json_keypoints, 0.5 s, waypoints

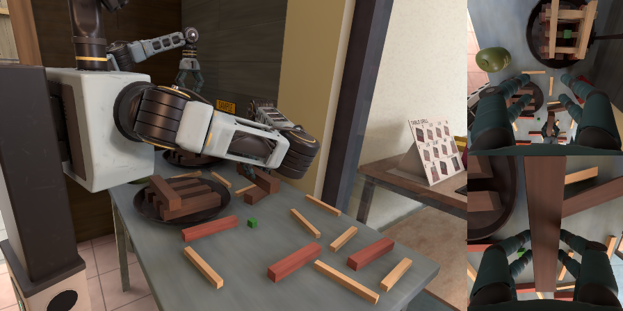R 492 -161 977, 1 -1 -100, 94 -33 1, 33, tips 19 -24 130, 19 25 131, -19 24 131, -19 -25 131. L 572 281 1219, 0 0 -100, 97 -26 0, 45, tips 19 31 131, 19 -30 131, -19 -30 131, -19 31 131. Base. Camera -207 -625 1321, 73 60 -32, 64 -76 5
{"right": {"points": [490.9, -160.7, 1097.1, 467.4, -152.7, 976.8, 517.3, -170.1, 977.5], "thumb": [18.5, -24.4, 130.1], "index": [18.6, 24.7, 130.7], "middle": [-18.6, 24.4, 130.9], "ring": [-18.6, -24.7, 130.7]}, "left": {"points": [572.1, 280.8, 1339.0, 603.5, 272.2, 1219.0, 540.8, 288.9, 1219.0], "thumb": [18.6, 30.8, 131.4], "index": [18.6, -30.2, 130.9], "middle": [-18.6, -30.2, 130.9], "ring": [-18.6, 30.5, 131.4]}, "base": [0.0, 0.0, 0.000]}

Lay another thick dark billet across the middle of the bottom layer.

{"right": {"points": [349.2, 1.0, 1088.6, 331.2, 6.3, 968.5, 367.5, -4.8, 968.6], "thumb": [18.5, -2.6, 121.8], "index": [18.6, -10.7, 114.1], "middle": [-18.6, -11.4, 113.2], "ring": [-18.6, 10.9, 113.9]}, "left": {"points": [572.0, 281.0, 1339.0, 603.2, 272.4, 1219.0, 540.9, 289.0, 1218.9], "index": [18.6, -31.0, 131.4], "middle": [-18.6, -31.0, 131.4], "ring": [-18.6, 30.9, 131.4]}, "base": [0.0, -0.1, 0.000]}
